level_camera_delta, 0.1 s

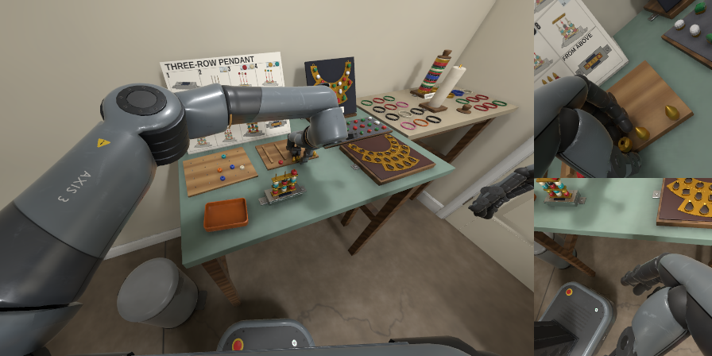R 426 254 150, -44 65 -62, -28 56 78, 96, tips 17 -13 122, 29 106 123, 6 107 125, -18 107 121. L 113 396 485, -4 99 10, 35 11 -93, 24, tips 17 -27 123, 25 -67 124, 6 -67 124, -13 -40 66. Base. Head -2 46. Camera 1268, 0 72 69, 100 0 0

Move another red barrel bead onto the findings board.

L500490500500500500501t500499500i500500500m500500500r500500500
